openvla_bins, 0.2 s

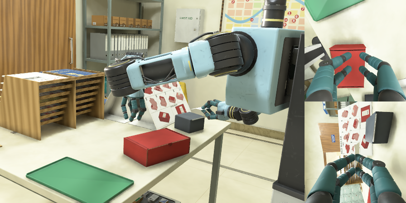R 255 34 1413, -66 -9 74, 3 99 15, 0, tips 18 -6 130, 19 5 130, -19 5 130, -19 -6 130. L -78 59 1194, -5 97 23, -61 -21 76, 17, tips 19 17 131, 19 -16 131, -19 -17 131, -19 17 131. Base. Camera 516, 5 -97 -23

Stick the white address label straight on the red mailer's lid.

107 133 105 127 129 127 0 128 128 128 128 128 128 128 128 128 128 128 128 128 128 128 128 128 128 40 128 128 128 128 128 128 128 128 128 128 128 128 128 128 128
